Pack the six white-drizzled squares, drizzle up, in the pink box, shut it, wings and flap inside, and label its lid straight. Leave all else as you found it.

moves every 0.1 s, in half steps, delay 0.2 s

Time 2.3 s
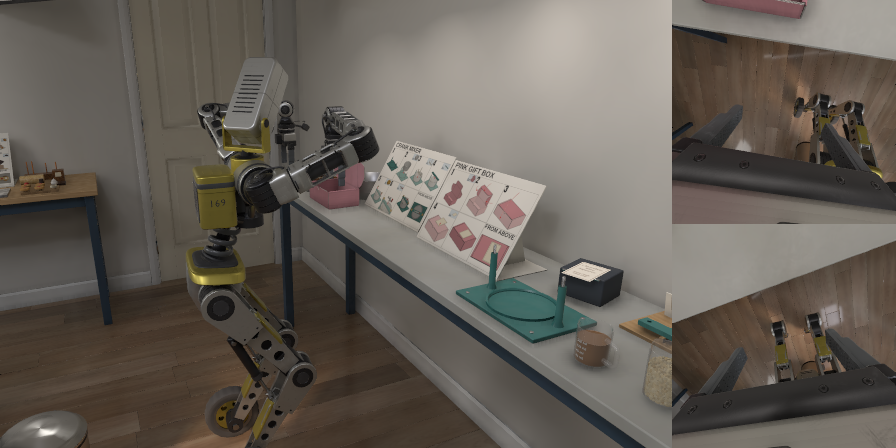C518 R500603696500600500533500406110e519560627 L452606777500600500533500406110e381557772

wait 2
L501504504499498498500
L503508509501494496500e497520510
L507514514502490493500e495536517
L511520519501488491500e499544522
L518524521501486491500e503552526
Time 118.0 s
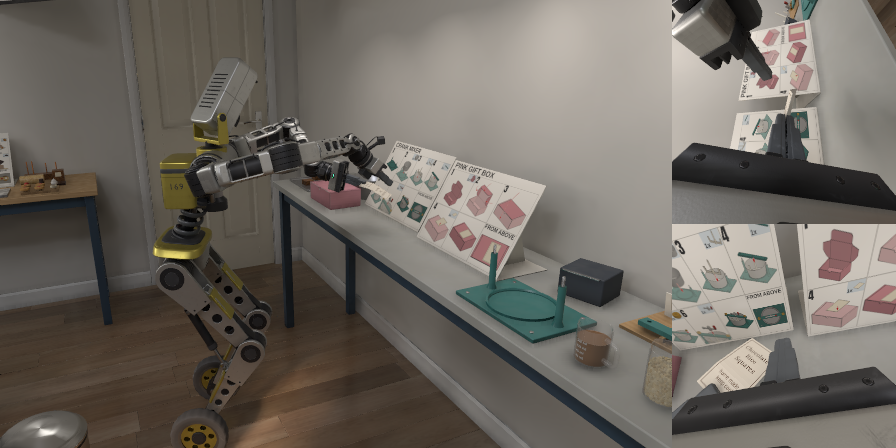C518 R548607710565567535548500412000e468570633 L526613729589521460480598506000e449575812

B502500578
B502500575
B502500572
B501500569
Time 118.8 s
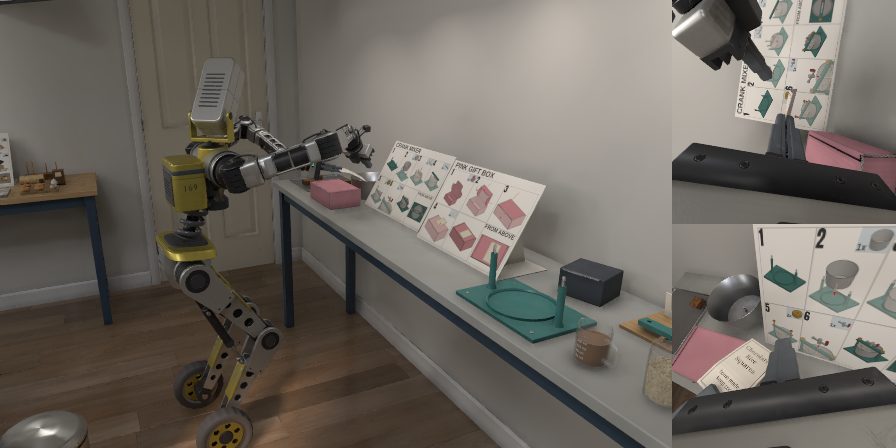C518 R532607783543567561582500442000e495570679 L504613790598521504479598497000e398575831

B501500549
L502500499 B501500545
B501500540
B501500535
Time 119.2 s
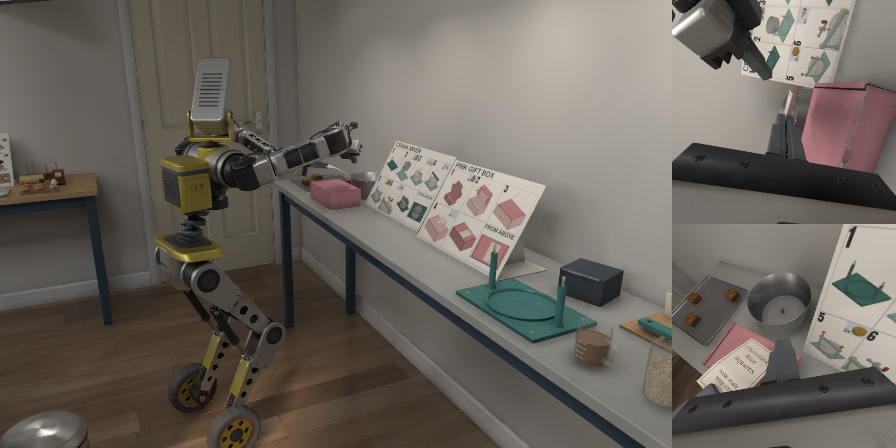C518 R518607807532567567590500457000e499570698 L489613809596521521480598493000e378575831

B501500530
L501500497 B501500525
B500500519
R501500497 B500500513
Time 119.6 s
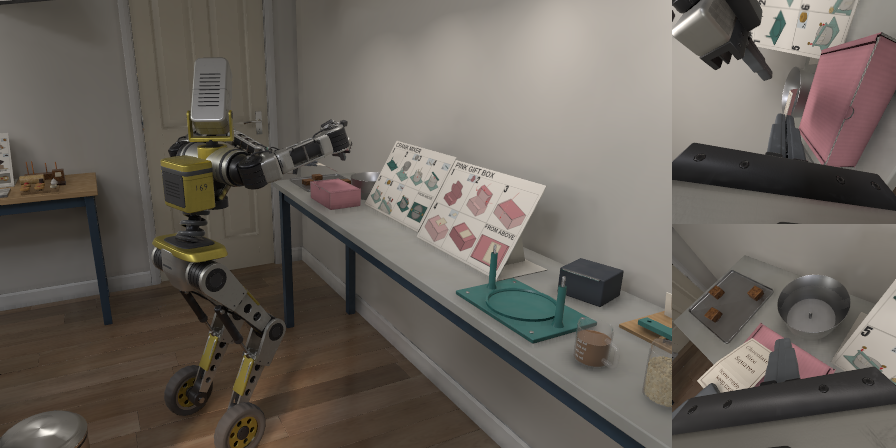C518 R506607822524567570595500468000e500570713 L477613821592521532481598491000e364575830

B500500508
L502500499
R502500499
hold
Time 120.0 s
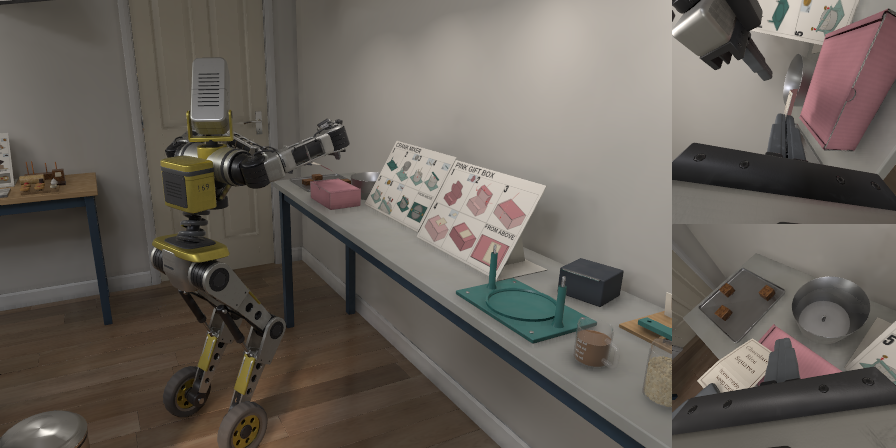C518 R502607826522567571596500471000e500570715 L473613824591521535482598490000e361575829

hold
R502502499 L502502499
R511510496500502500500 L514506491
R525522493500504500500 L532512482500502500500
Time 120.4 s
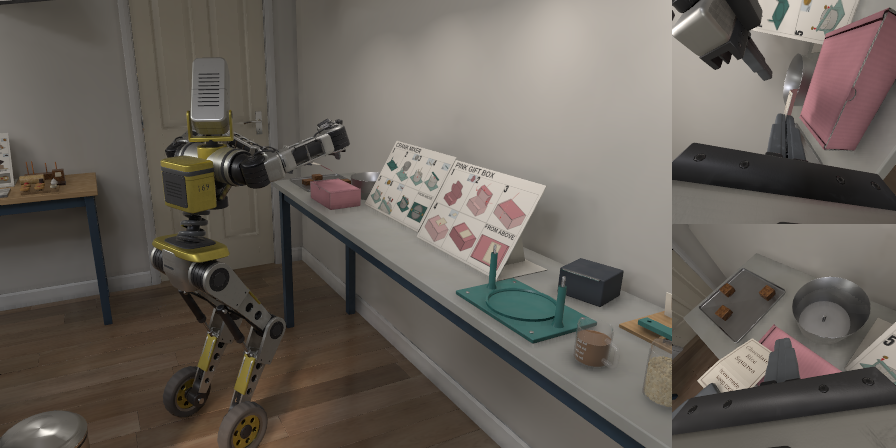C518 R502607826521567571596500471000e500570715 L474613824591521535481598490000e361575829

R537532491500506500500 L549522472500504500500
R541534490500508500500 L560528466500506500500
R529526492 L560528466500506500500e565518485
R517516494500502500500 L554524468500504500500e558516483
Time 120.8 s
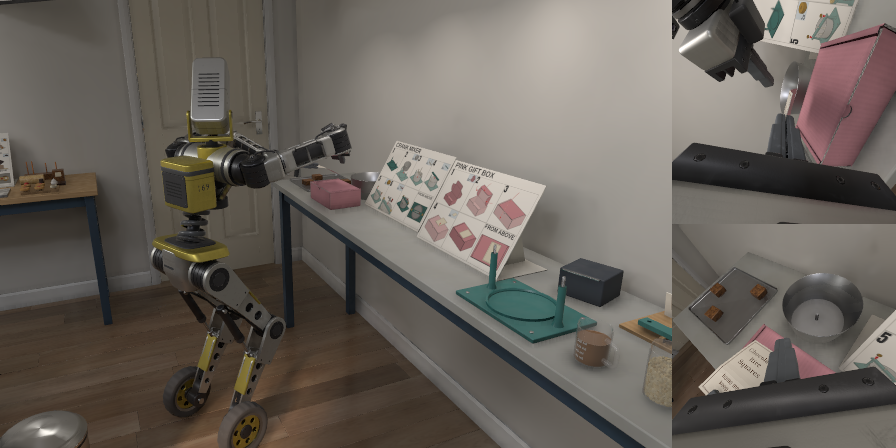C518 R509613824525567570594500467000e502573714 L484617819592521533481598491000e372578828

R509510497500502500500 L538518476500504500500e538516488
R506506500 L523510487e524508491
R503502501 L511504494
L507502495
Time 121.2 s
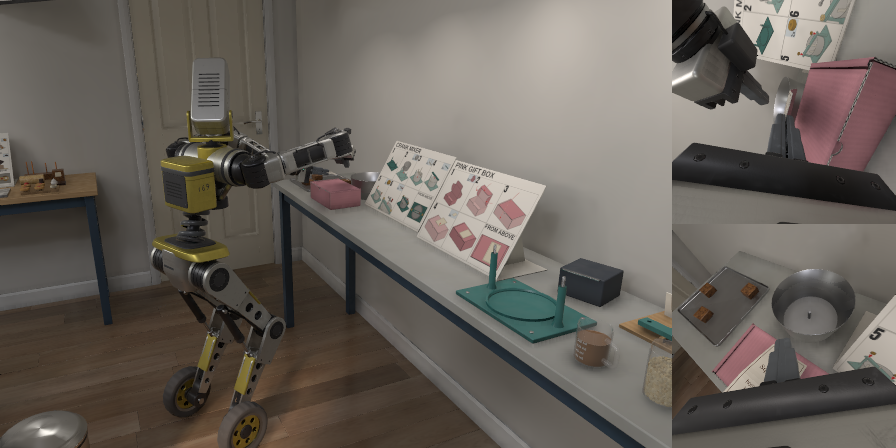C518 R512616823526567570594500466000e503575713 L492621814593521530481598491000e381581825

hold
L500500500
hold
hold
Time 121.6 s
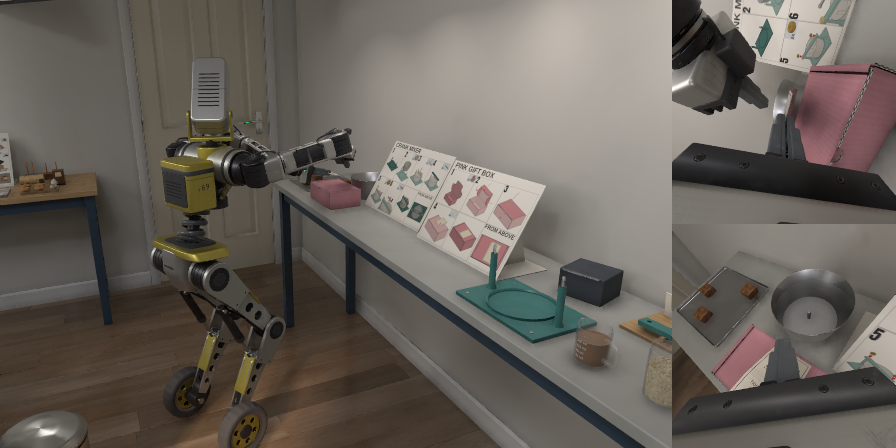C518 R512616823525567570594500466000e503575713 L493621813593521530481598491000e382581825

hold
hold
hold
R499500498
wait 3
L494512500
L489524500500502500500
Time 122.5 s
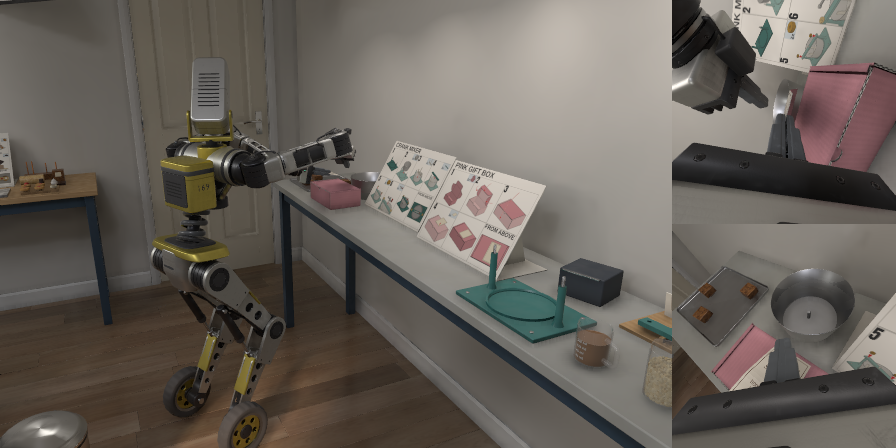C518 R512616823526567570594500466000e503575713 L493622813593521530481598491000e382581825

L489532500
R500502500 L495530498
R497518499 L497528497
R495536498 L497526497
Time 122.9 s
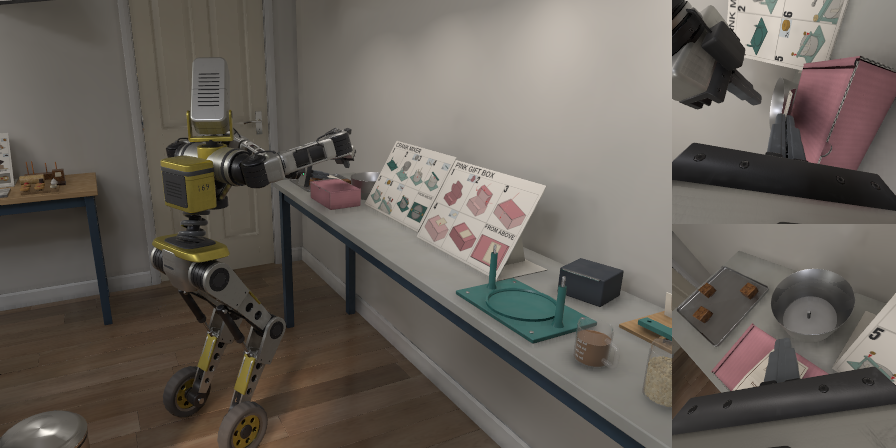C518 R512616823525567570594500466000e503575713 L491627813593521529481598491000e381586826

R495546498 L496526499
R496546499e501514504 L496522499
R496544499
R494540500
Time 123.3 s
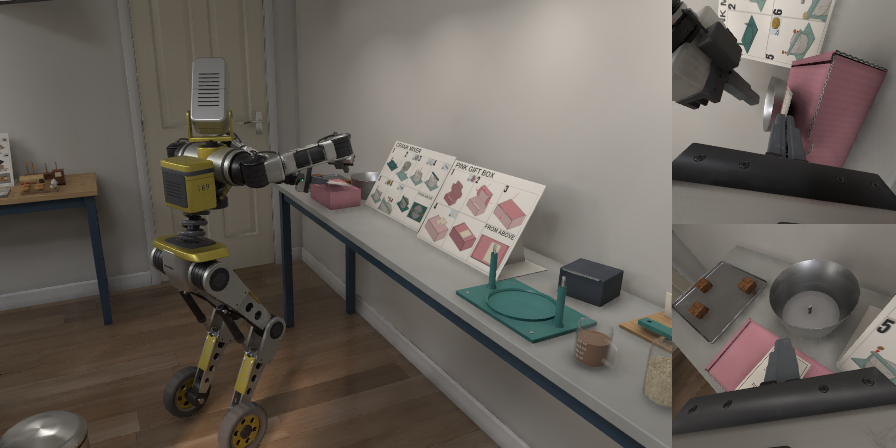C518 R511623823526567570594500466000e503578713 L491632813593521529481598492000e381589826

R497534499 L500500500
R497528499
R499524498
R500520500
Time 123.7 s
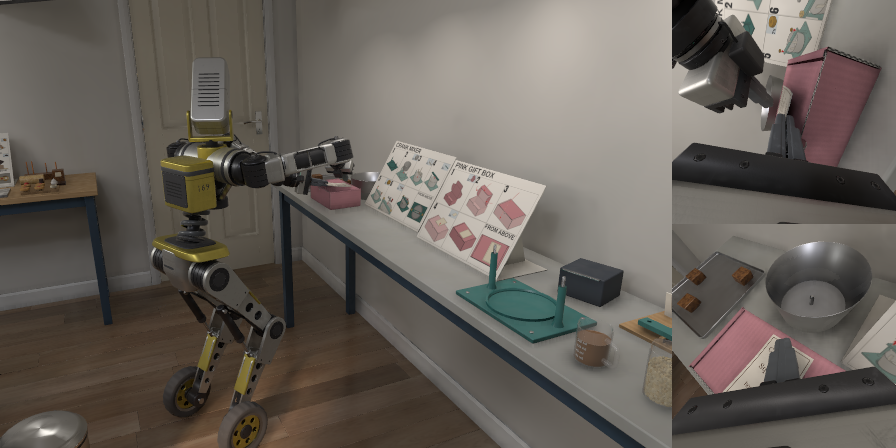C518 R511631823525567570594500466000e504581714 L490633813593521529481598492000e381590826

R500514500
hold
hold
hold
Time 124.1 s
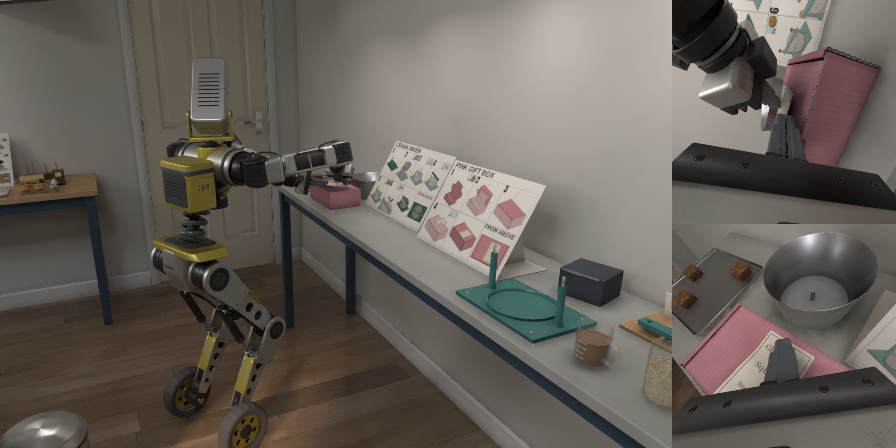C518 R510635823526566570594500466000e504583714 L490633813593521529481598491000e381591826

L500496500500500500511
L500492500
hold
L497498499e498492501
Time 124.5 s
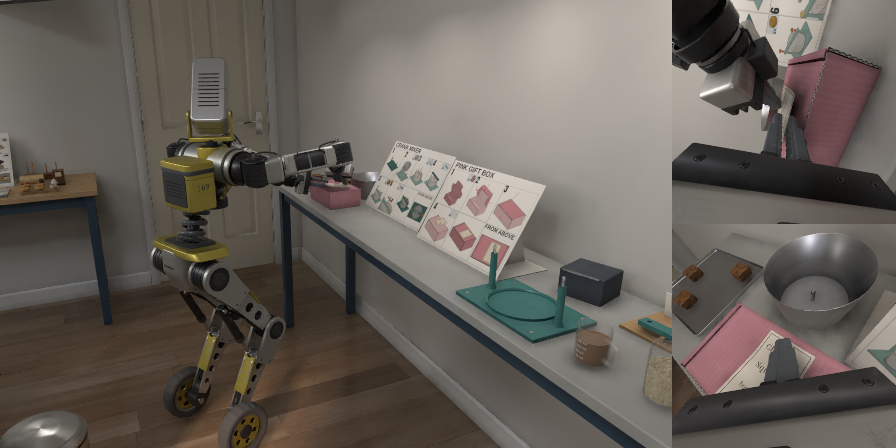C518 R510635823526566570594500466000e504583714 L490632813593521529481598491011e381590826

L480500492e492490503
L464500483
L457506481
R499508498 L460516483499500503495
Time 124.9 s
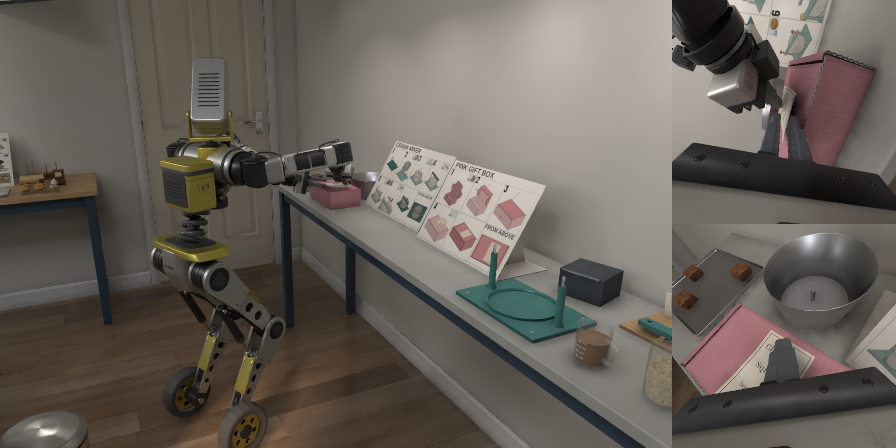C518 R510635823526566570594500466000e504583714 L487632811593521529481598491011e380589826

R489508493 L482532492498500505500
R476510487498502501500 L505542502496500508495
R469510484 L513540506496500508500
R466510482 L510530503498500505500
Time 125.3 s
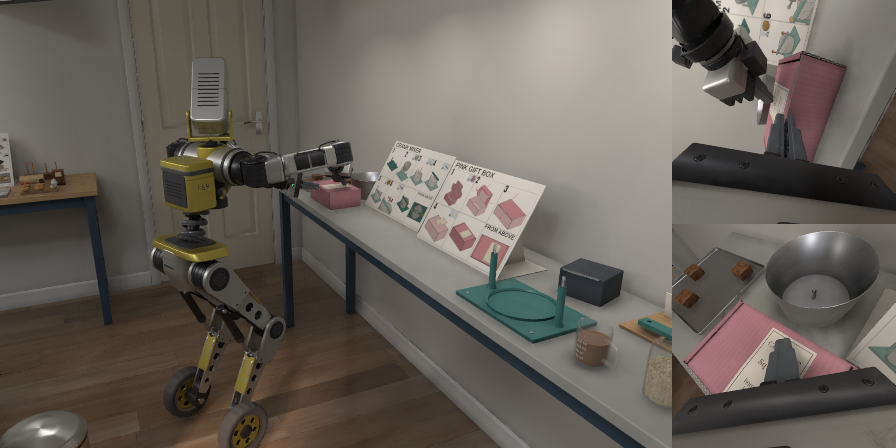C518 R508635821526566570594500466000e504583713 L482638809593524529478597490000e377592827

R467508484e501494496 L505518502499500503500e509500497
R467510484e501492496 Le506496500
R467510484
R469508484
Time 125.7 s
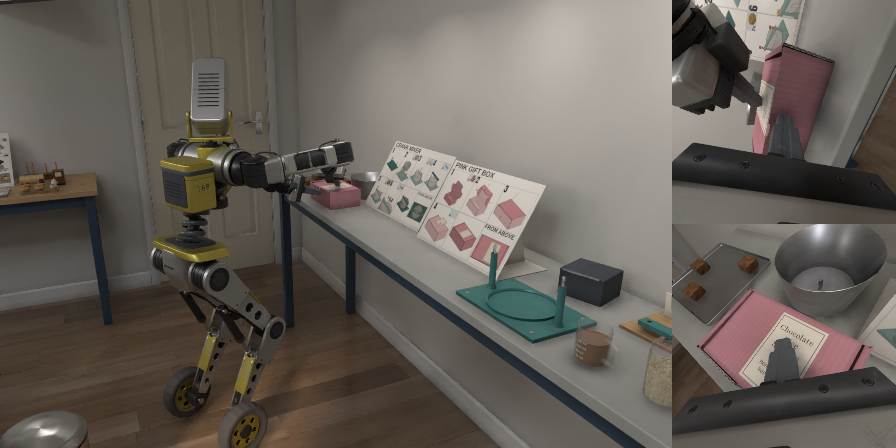C518 R500635818526566570594500465000e505582712 L483642809592527529475596489000e379593827

R469510484
R467510484
R469510484
R474510486
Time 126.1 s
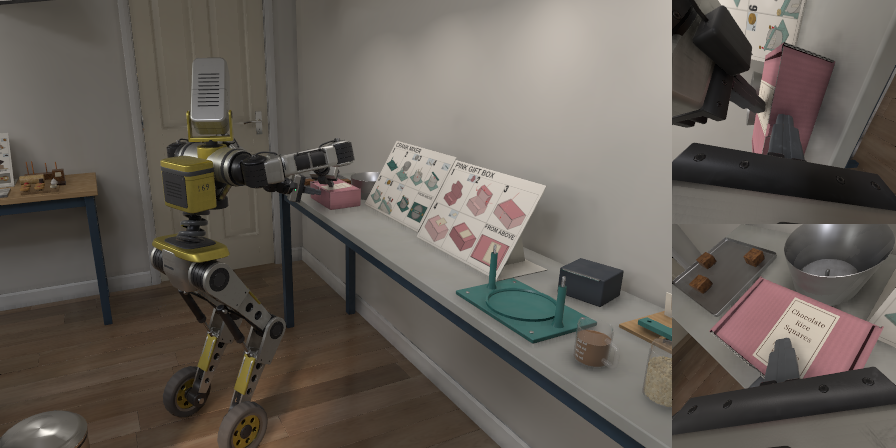C518 R494635815526566570594500465000e505582711 L483642809592527529475596489000e379593827

R484508491
hold
hold
R500508500
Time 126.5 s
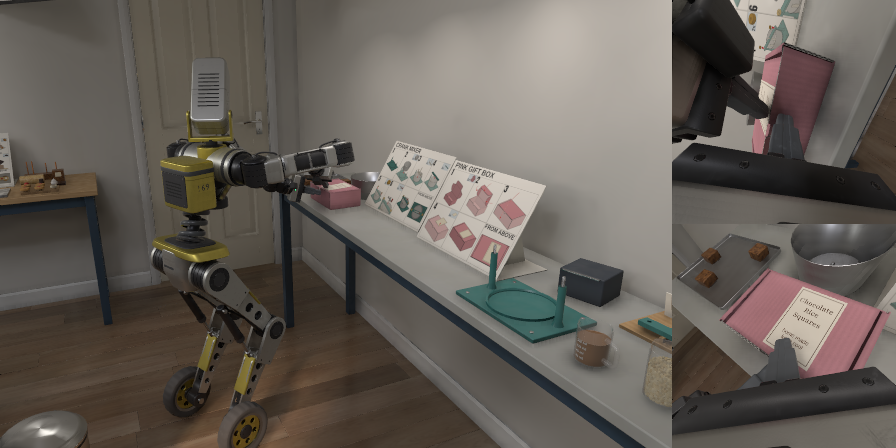C518 R489636813526566570594500465000e505582711 L483642809592527529475596489000e379593827

R500504500 L497498499
R501486497 L482494496
R503462490498500501514 L463486496500500500514
R508442463e508460457 L447468513
R514440433500500500518 L440452534500500500530
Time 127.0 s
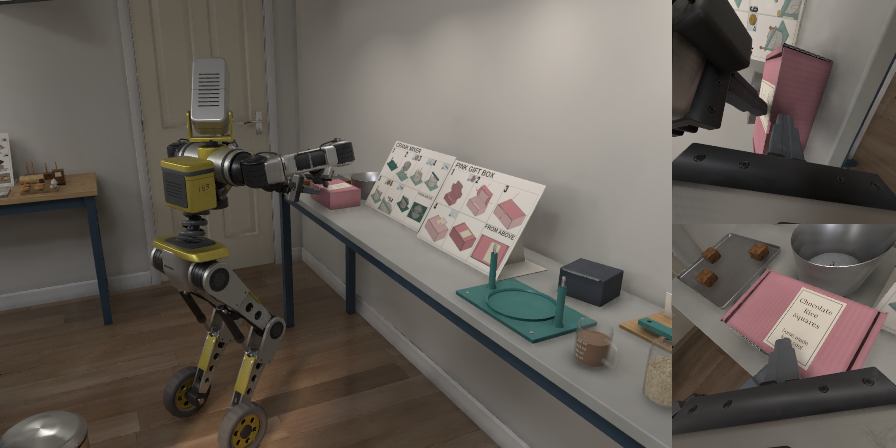C518 R489634812526567570594500465000e505582711 L480641809592527529475596489000e378592827

R518442413 L441442553
R519444404500500500513 L442438563500500500513e405450507
R519450406 L447442559
R518458419500500500505 L456448550500500500506
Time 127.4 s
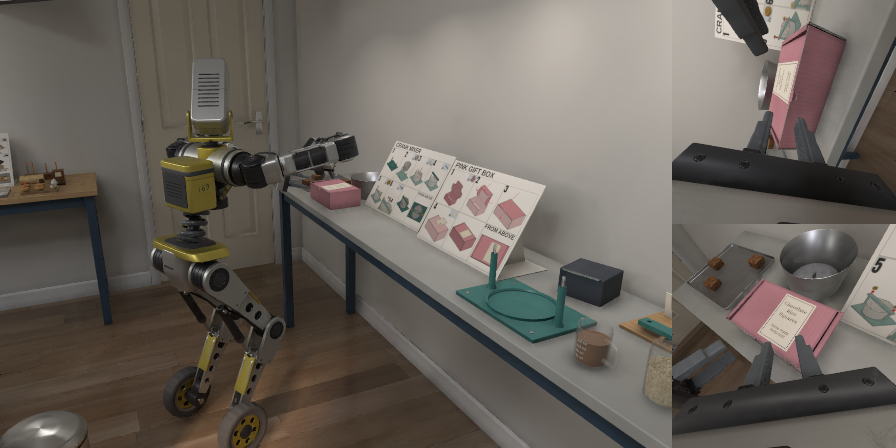C518 R493619794526567570594500465044e508574691 L466629819592527529475596489044e356582831

R513470442 L469464539
R508480463 L479478525
R504490482 L490490512
hold
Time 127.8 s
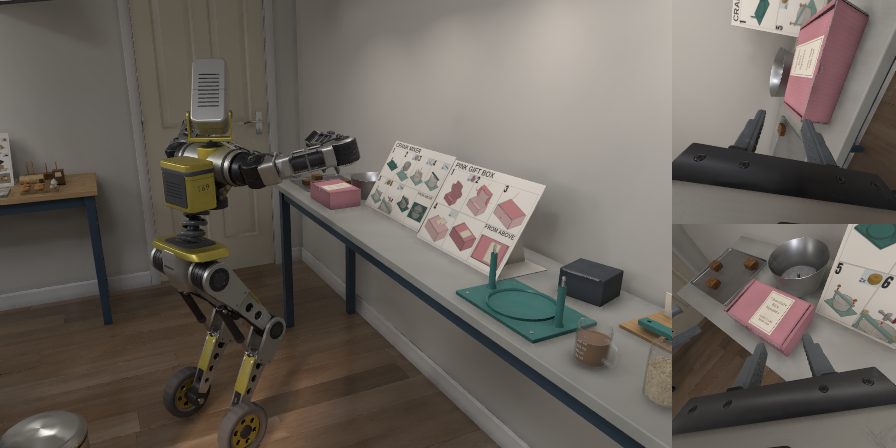C518 R496612782526566570594500465049e508574677 L459620827592527529475596489050e345578830

hold
hold
hold
hold
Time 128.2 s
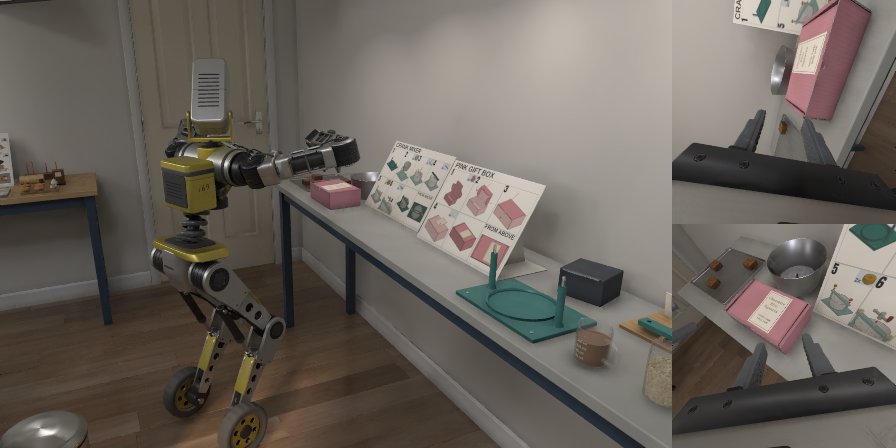C518 R496612780526567570594500465049e508574674 L458620828592527529475596489050e343577830

hold
hold
hold
hold
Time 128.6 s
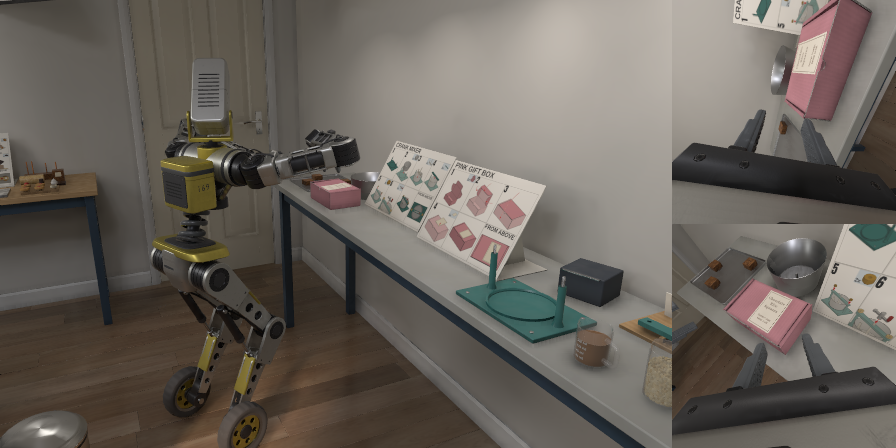C518 R496612780526567570594500465049e508574674 L458620828592527529475596489050e343577830

hold
hold
hold
hold
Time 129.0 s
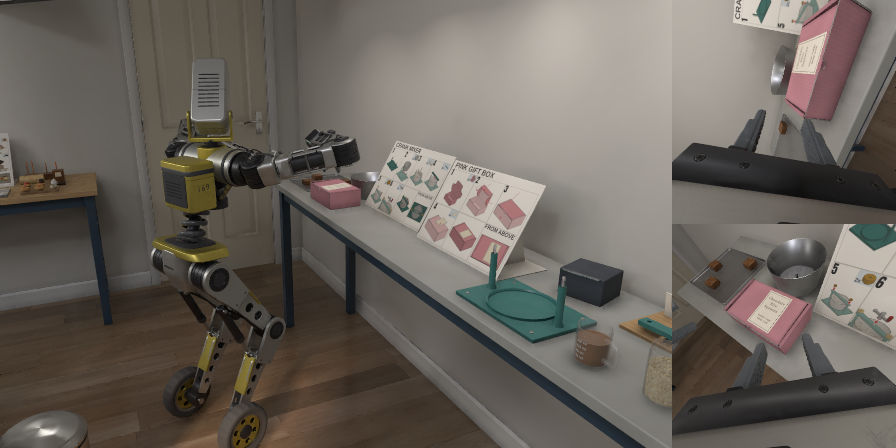C518 R496612780526567570594500465049e508574674 L458620828592527529475596489050e343577830

done
